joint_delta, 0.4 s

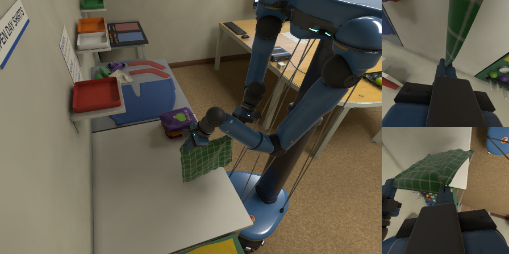R joints -57 -10 140 -14 -102 137, 310 44 300, 44 25 -86, -89 -1 -46, 2. L joints -15 13 114 8 -100 -158, 550 60 300, 41 -25 -88, -1 96 -28, 6. Torso joints 796. Base. Camera 752 679 1023, -24 -69 -68, -95 31 3

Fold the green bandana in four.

R504500500503501498498 L499502497499501500494 B500500500
